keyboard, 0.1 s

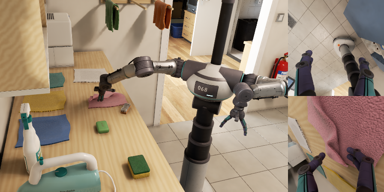R -207 697 1289, -29 77 57, 14 62 -77, 40, tips 0 -26 96, 8 25 97, -8 26 97. L 408 610 897, 0 100 0, -89 0 45, 83, tips 0 50 96, 8 -49 97, -8 -49 97. Camera 740, 3 47 88, 100 -6 0

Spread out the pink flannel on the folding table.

R> d2 r14 s1 k4 q1 l1 x1
